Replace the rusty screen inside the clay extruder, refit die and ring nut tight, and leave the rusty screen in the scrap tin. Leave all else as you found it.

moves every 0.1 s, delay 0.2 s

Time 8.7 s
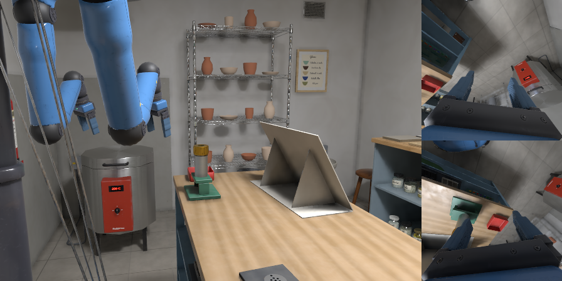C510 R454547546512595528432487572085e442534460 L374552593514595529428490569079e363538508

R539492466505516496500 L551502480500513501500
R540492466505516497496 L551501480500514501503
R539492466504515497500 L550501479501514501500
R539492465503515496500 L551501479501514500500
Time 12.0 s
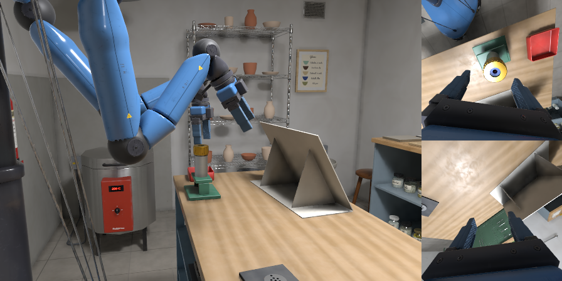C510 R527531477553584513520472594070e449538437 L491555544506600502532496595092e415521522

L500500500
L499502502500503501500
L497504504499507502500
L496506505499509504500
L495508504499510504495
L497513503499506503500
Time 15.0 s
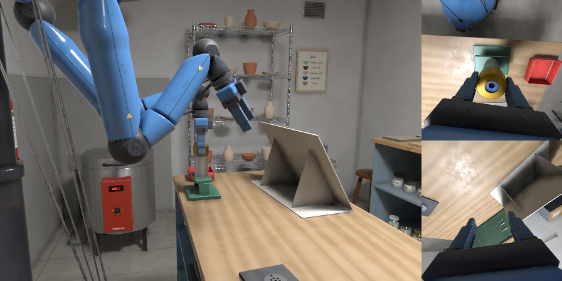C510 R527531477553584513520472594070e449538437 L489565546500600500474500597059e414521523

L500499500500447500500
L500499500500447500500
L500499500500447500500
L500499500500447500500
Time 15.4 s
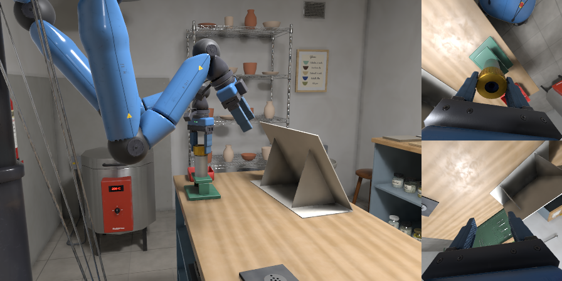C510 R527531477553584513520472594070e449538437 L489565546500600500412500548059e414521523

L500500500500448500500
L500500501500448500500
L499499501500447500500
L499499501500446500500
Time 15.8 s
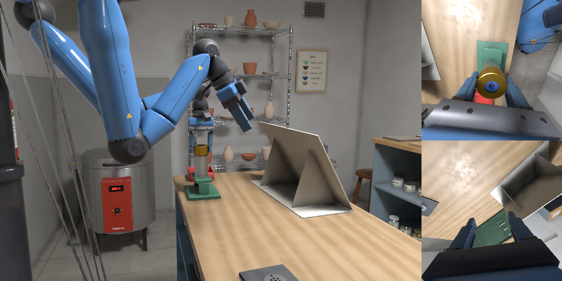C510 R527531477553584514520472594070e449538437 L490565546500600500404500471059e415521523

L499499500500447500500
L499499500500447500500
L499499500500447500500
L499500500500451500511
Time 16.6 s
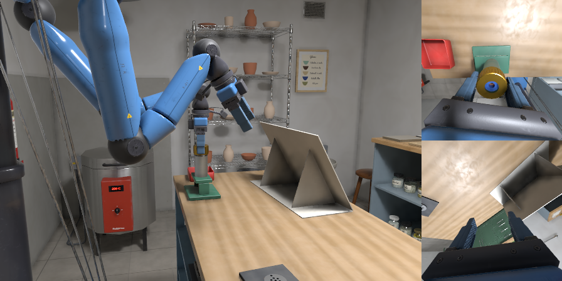C510 R527531477553584514520472594070e449538437 L489565546500600500494500400070e414521523

L500499500500552500500
L500500500500553500500
L500500500500553500500
L500500500500553500500
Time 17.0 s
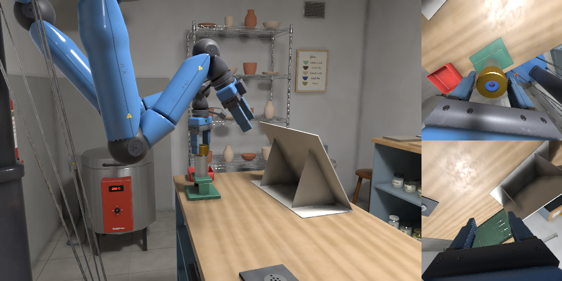C510 R527531477553584513520472594070e449538437 L489565546500600500433500426070e414521523

L500500500500553500500
L500500500500553500500
L499499500499553500500
L499499500499553500500
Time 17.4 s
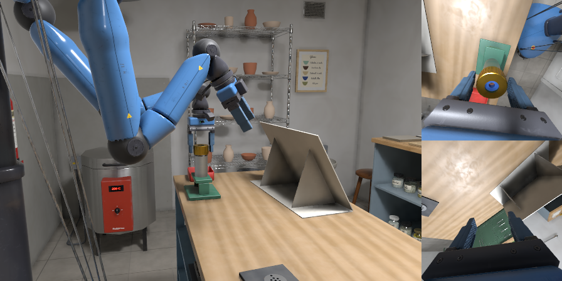C510 R527531477553584513520472594070e449538437 L490565546500600500400500497070e414521523

L500500500500553500500
L500500500500553500500
L500500499500553500500
L500499500500553500500
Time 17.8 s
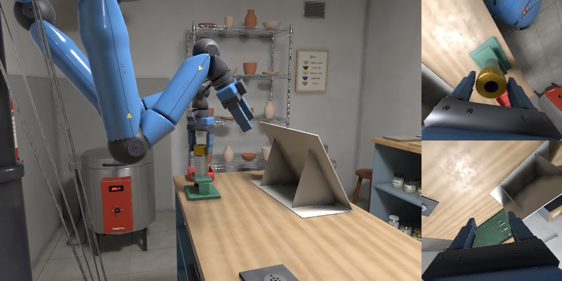C510 R527531477553584513520472594070e449538437 L489565546500600500429500570070e414521523

L500499500500553500500
L500500500500553500500
L500500500500553500500
L500500500500553500500
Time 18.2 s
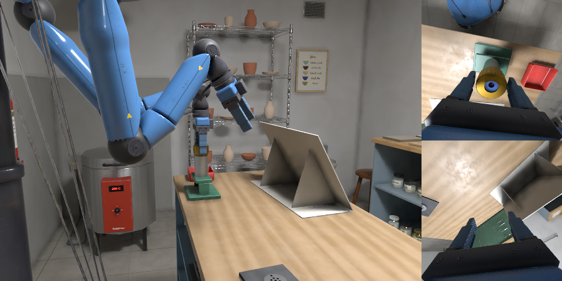C510 R527531477553584513520472594070e449538437 L489565546500600500512500599070e415521523

L500500500500553500500
L499500500500553500500
L499499500500553500500
L500499500500553500500
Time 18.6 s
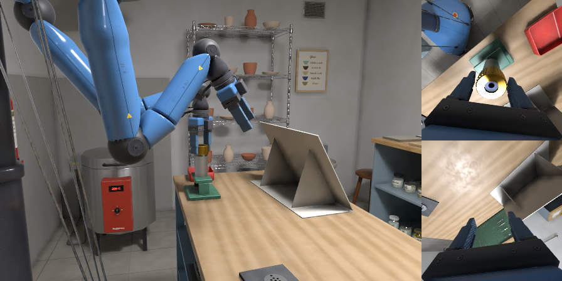C510 R527531477553584513520472594070e449538437 L489565546500600500573500568070e415521523

L500500500500553500500
L500500499500553500500
L500500499500553500500
L500499500500549500460
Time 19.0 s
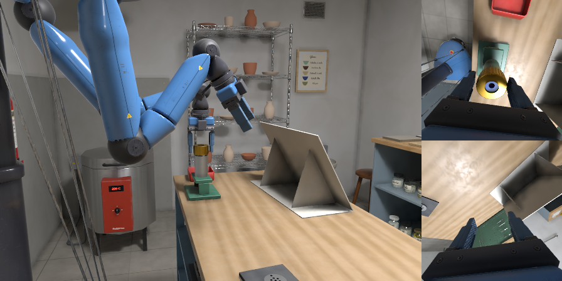C510 R527531477553584513520472594070e449538437 L489565546500600500599500484070e415521523

L500500500500531500460
L500500500500511500460
L499500500500502500460
L499499500500500500490
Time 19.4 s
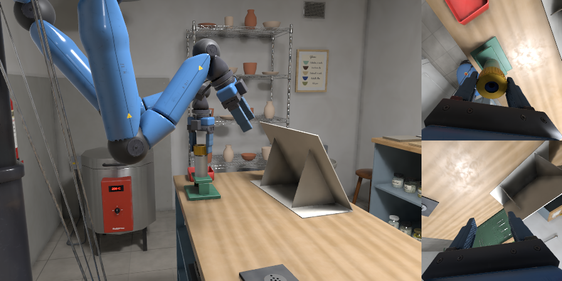C510 R527531477553584513520472594070e449538437 L490565546500600500586501448059e415521523

L499499500500499500490
L499499500500499500490
hold
hold
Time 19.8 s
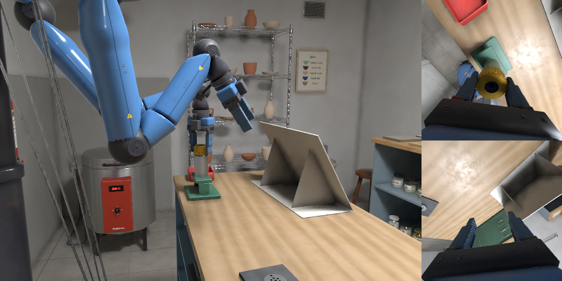C510 R527531477552584513520472594070e449538437 L490565546500600500586501449059e414521523

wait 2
L500499500500478500500
L499499500500455500500
L499499500500447500500
L499499500500447500500
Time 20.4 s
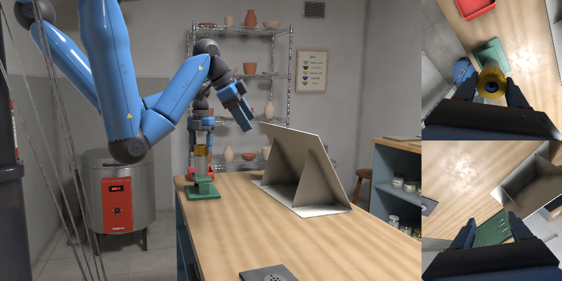C510 R527531477553584513520472594070e449538437 L490565546499600500598501480059e415521523

L499499500500447500500
L500499500500447500500
L500499500500447500500
L500499500500447500500
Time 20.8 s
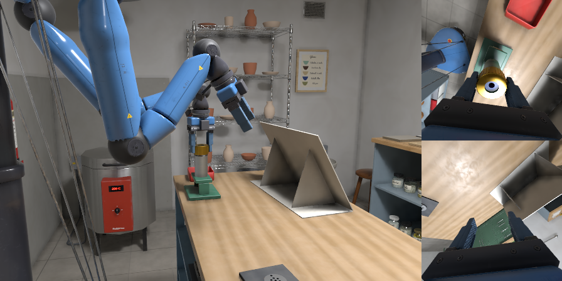C510 R527531477553584513520472594070e449538437 L489565546500600500582501557059e415521523

L500499500500447500500
L500499500500447500500
L500499500500447500500
L500499500500446500500
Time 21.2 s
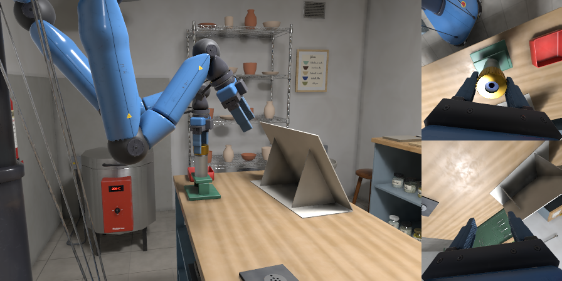C510 R527531477553584513520472594070e449538437 L489565546500600499516501599059e414521523

L500499500500447500500
L500499500500447500500
L500499500500447500500
L500499500500447501500
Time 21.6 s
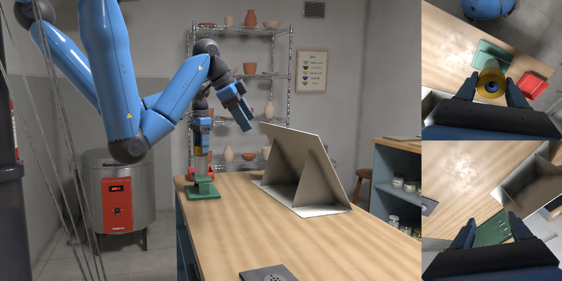C510 R527531477553584513520472594070e449538437 L489565546500600500432500573059e414521523

L499499500500447501500
L499499500500447501500
L499499500500447501500
L499499500500447501500
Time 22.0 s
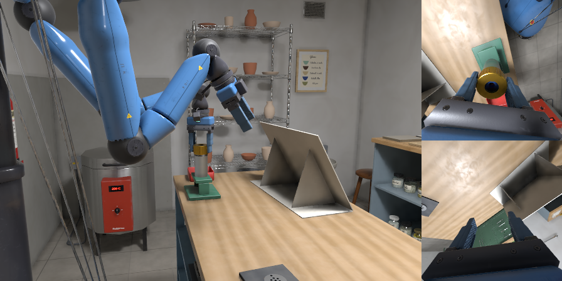C510 R527531477552584513520472594070e449538437 L490565546500600500400500502059e414521523

L499499500500446501500
L499499500500446501500
L499499500500447501500
L499499500500447500500
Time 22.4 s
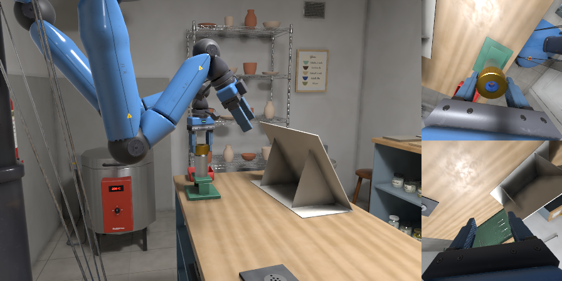C510 R527531477553584513520472594070e449538437 L490565546500600500423500436059e414521523

L499499500499447500500
L499499500499451500510
L499499500499469500500
L499499500499493500500
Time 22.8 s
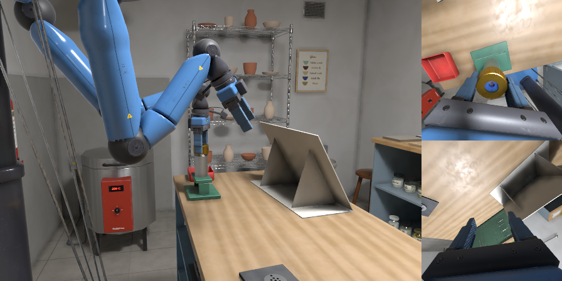C510 R527531477552584513520472594070e449538437 L490565546500600500491500400059e414521523

L500500500500521500500
L500500500500543500500
L500500500500552500500
L500500500500553500500
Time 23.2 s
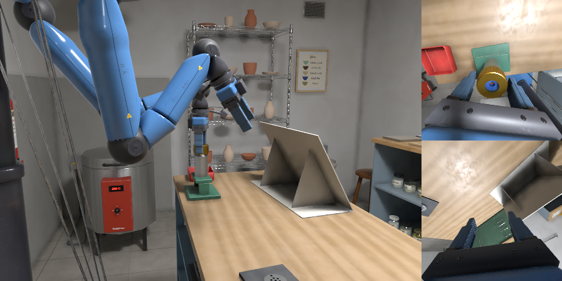C510 R527531477553584513520472594070e449538437 L489565546500600500468500405069e414521523

L500500500500553500500
L500499500500553500500
L500499500500553500500
L500500500500553500500
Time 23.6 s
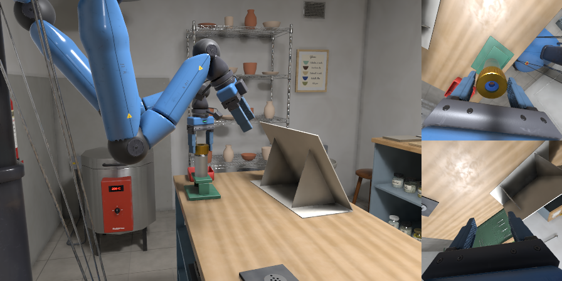C510 R527531477553584513520472594070e449538437 L489565546500600500409500458069e414521523

L500500500500553500500
L500500499500553500500
L500500499500553500500
L499499500500553500500
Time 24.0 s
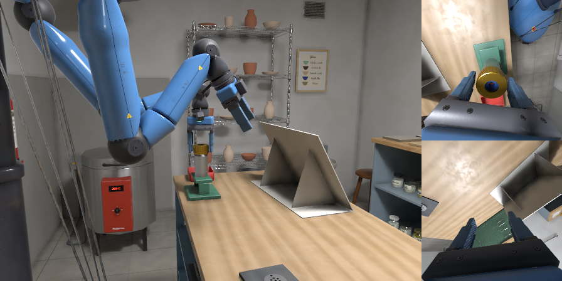C510 R527531477553584513520472594070e449538437 L490565546500600500407500536069e414521523

L499499500500553500500
L500500500500553500500
L500500500500553500500
L500499500500553500500
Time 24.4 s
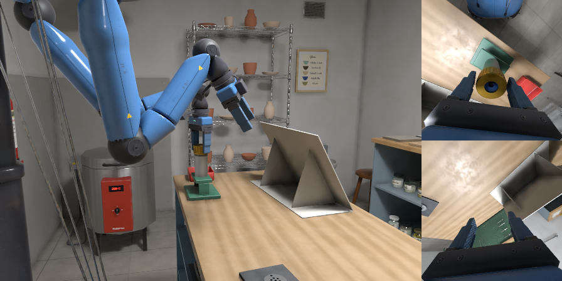C510 R527531477553584513520472594070e449538437 L489565546500600500462500592069e414521523

L500499500500553500500
L500500500500553500500
L500500500500553500500
L500500500500553500500
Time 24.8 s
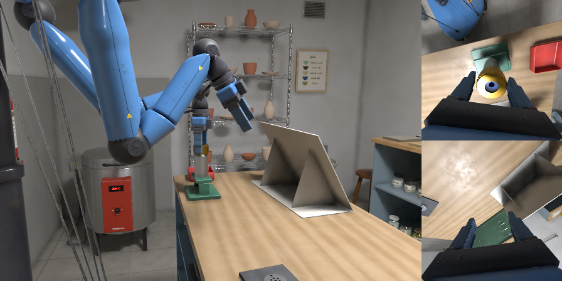C510 R527531477553584513520472594070e449538437 L489565546500600499541500591069e414521523

L500500500500553500500
L499500500500553500500
L499499500500553500500
L500500500500553499500
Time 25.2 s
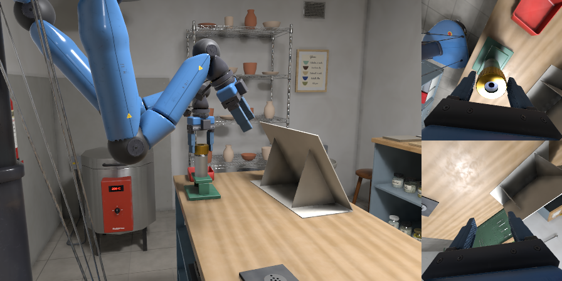C510 R527531477553584513520472594070e449538437 L489565546500600499594501534069e415521523

L500500500500553499500
L499500500500549500460
L500499500500531500460
L500499500500511500460
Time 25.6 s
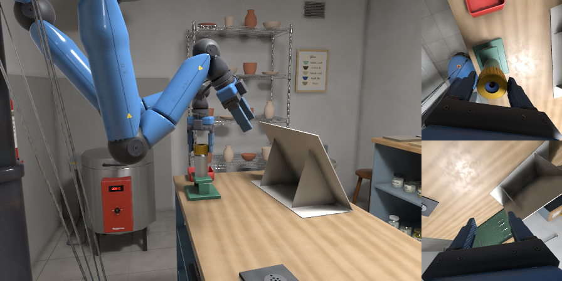C510 R527531477553584513520472594070e449538437 L489565546500600499590500457069e414521523

hold
L500500500500500500460
L499500500500500500490
L499500500500500500490
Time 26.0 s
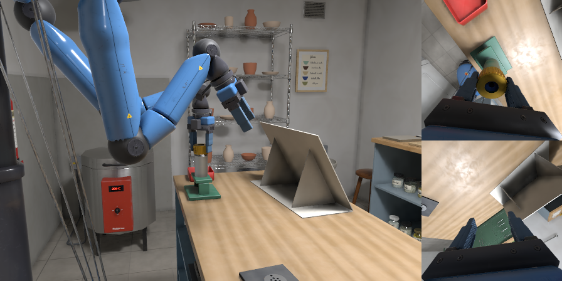C510 R527531477553584514520472594070e449538437 L490565546500600499586500448059e415521523

L499500500500500500490
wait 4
L499500500500477500500
L499500500500455500500
L499500500500448500500
L499500500500447500500
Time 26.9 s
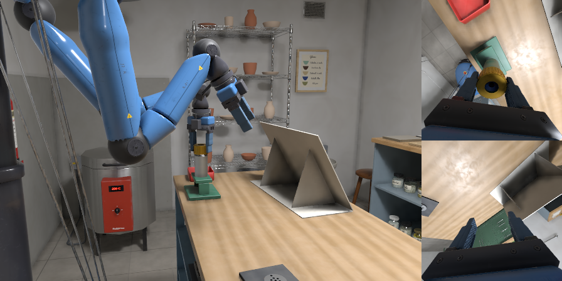C510 R527531477552584513520472594070e449538437 L490565546500600499595500470059e414521523

L499500500500446500500
L500500500500447501500
L500500500500447501500
L500500500500447501500
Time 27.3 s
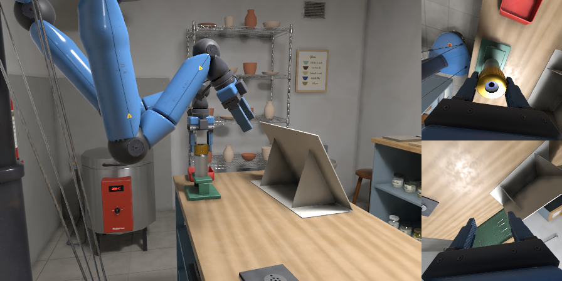C510 R527531477553584514520472594070e449538437 L489565546500600500588500548059e414521523

L500500500500447501500
L500500500500446500500
L500500500500447500500
L500500500500447500500
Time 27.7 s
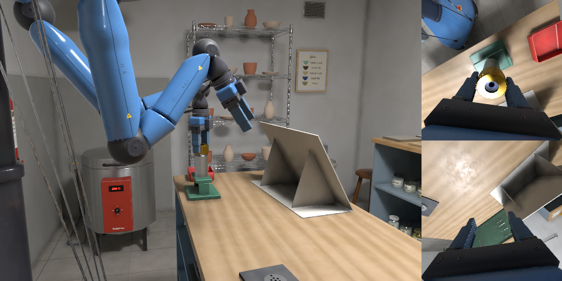C510 R527531477553584514520472594070e449538437 L489565546500600500526500597059e414521523

L500500500500447500500
L500500500500447500500
L500500500500446500500
L500500501500447500500
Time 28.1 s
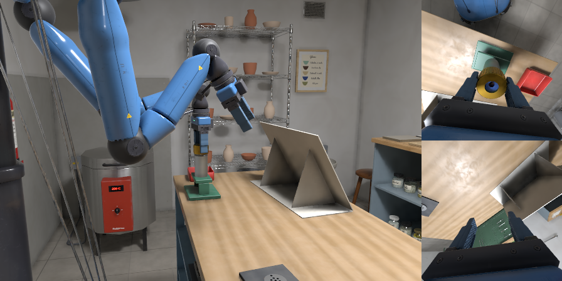C510 R527531477553584513520472594070e449538437 L489564546500600500448500585059e414521523

L500500501500447500500
L500500501500447500500
L500500501500447500500
L500500501500447500500
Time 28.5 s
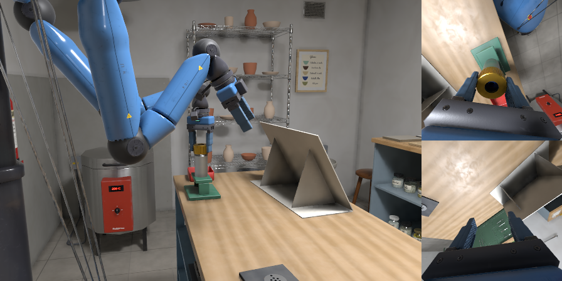C510 R527531477553584514520472594070e449538437 L489564546500600500401500512059e415521523

L499500501500447500500
L499500501500446500500
L499500501500446500500
L499500500500447500500
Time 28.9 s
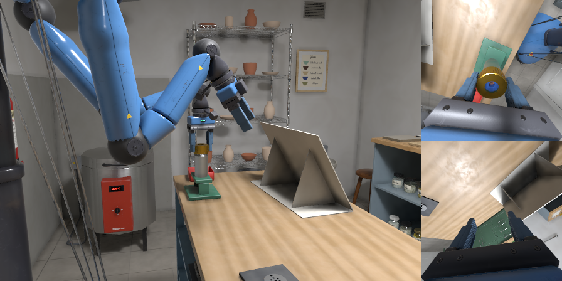C510 R527531477553584514520472594070e449538437 L490564546500600500417500444059e415521523

L499500500500447500500
L499500500500451500511
L499500500500469500500
L499500500500493500500
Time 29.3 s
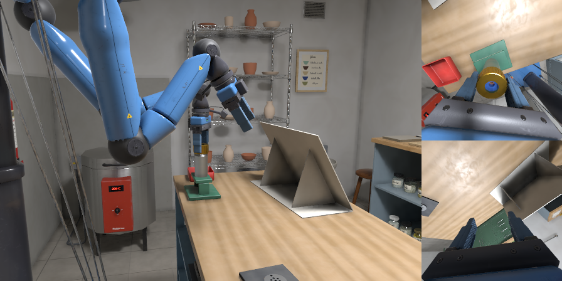C510 R527531477553584513520472594070e449538437 L490564546500600500482500402059e415521523

L499500500500521500500
L500500500500543500500
L500499500500552500500
L500499500500553500500
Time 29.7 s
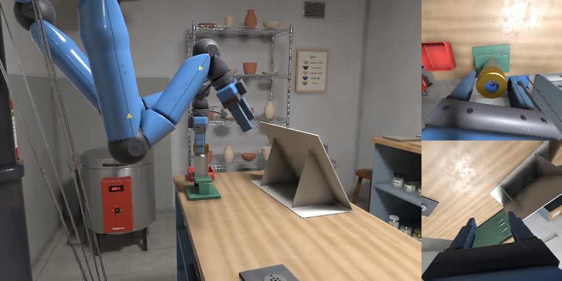C510 R527531477553584513520472594070e449538437 L489564546500600500468500405070e415521523

L500500500500553500500
L500500500500553500500
L500500500499553500500
L500500500499553500500
